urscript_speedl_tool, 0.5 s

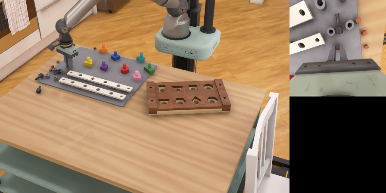R -405 1073 1695, -1 100 1, -78 -1 63, 12. Camera 1098, -1 60 80, 100 1 0

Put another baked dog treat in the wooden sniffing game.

speedl(in_tool([-0.001, -0.007, -0.025, 0.00, 0.00, 0.00]), a=5)
rq_move(233)
